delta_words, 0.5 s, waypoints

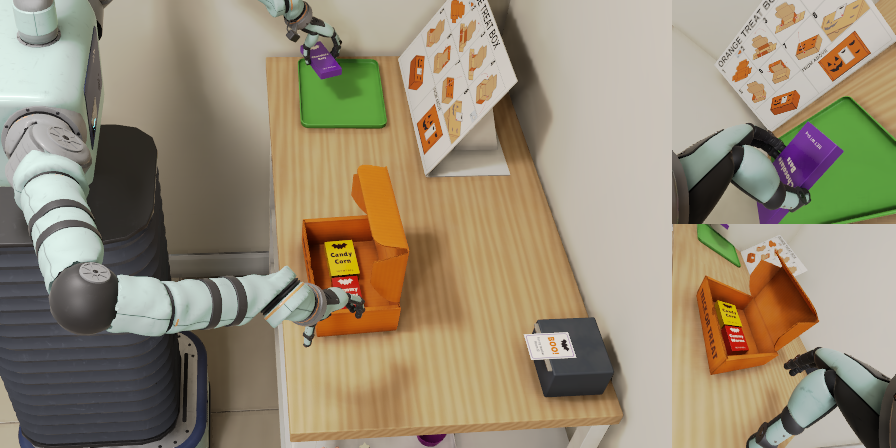R 64 1178 858, 9 100 2, 78 -8 62, 81, tips 12 -10 103, 18 89 104, 4 90 106. L 39 1221 1646, 1 100 0, -92 0 -40, 48, tips 13 -10 105, 17 -70 105, 3 -70 106. Base. Camera 2190, 4 73 68, 100 -6 0

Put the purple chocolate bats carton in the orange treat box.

R right 1 away 2t500500501i500500500m500500500 L right 1 down 1 away 1 tipaway 0 close 15t499493499i500505500m500503500 B500498500
